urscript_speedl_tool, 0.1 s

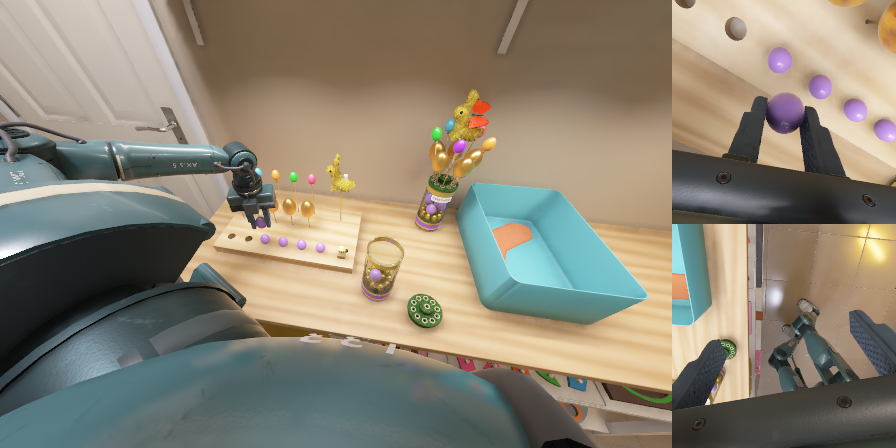R 530 119 -5, 0 100 -1, 15 -1 -99, 110. L -218 467 455, -1 100 1, 99 1 15, 30. Base. Head 37 46. Camera 604, 0 72 70, 100 0 0

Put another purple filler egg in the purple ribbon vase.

speedl(in_tool([0.000, 0.000, 0.000, 0.00, 0.00, 0.00]), a=5) # right
rq_move(0) # right
speedl(in_tool([-0.110, 0.176, -0.102, 0.01, 0.02, -0.22]), a=5) # left
rq_move(193) # left
set_base([0.000, 0.000, 0.00])
set_head([0.00, 0.00])
